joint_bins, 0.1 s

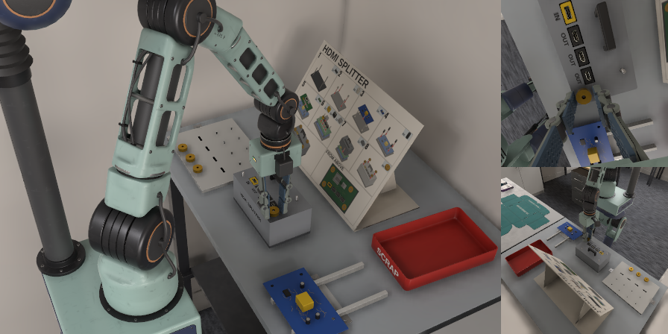R joints -36 23 -13 124 9 34 108, 387 162 962, 1 0 -100, 100 -3 1, 31. Torso joints 421. Base. Camera -137 -770 1970, 34 69 -64, 89 -45 0

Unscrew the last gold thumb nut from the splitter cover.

123 128 122 128 132 129 167 57 128 128 128 128
